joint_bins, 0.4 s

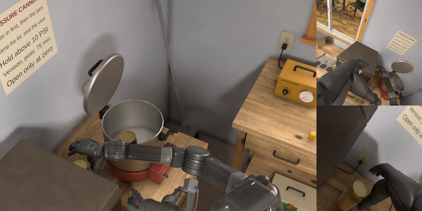R joints 72 22 -54 66 28 -57 38, 743 -148 185, 38 1 -93, 93 3 38, 96, tips 15 -9 124, 21 103 125, 4 103 125, -13 104 122, -28 102 103. L joints 151 40 -62 105 106 -101 134, 257 96 640, 38 -76 -53, -85 -51 11, 96, tips 15 12 123, 21 -106 124, 4 -106 125, -13 -107 122, -28 -104 102. Torso joints 336. Camera -27 589 1518, 35 -62 -71, -88 -48 -1

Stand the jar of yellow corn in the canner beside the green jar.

129 123 128 113 133 133 121 255 128 128 128 128 128 128 128 128 128 128 128 128 128 128 128 128 128 128 128 128 128 128 255 128 128 128 128 128 128 128 128 128 128 128 128 128 128 128 128
